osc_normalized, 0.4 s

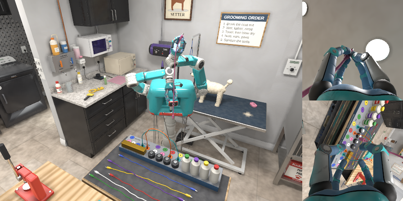R 350 -11 1276, 58 13 -80, 70 -57 42, 44, tips 0 -29 123, 29 0 123, 0 29 123, -29 0 123. L 458 26 1741, 53 22 82, -22 97 -12, 2, tips 0 1 122, 14 0 122, 0 -15 122, -7 0 123. Base. Camera 1539 -54 1923, -87 -8 -48, -9 100 -1

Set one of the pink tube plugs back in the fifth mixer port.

[0.281, -0.008, -0.032, 0.000, 0.000, 0.000, 0.30, 0.000, 0.000, 0.000, 0.000, 0.000, 0.000, 0.000, 0.000, 0.000, 0.000, 0.000, 0.000, 0.000, 0.000, 0.000, 0.000, 0.000, 0.000, 1.00, 0.000, 0.000, 0.000, 0.000, 0.000, 0.000, 0.000, 0.000, 0.000, 0.000, 0.000, 0.000, 0.000, 0.000, 0.000]
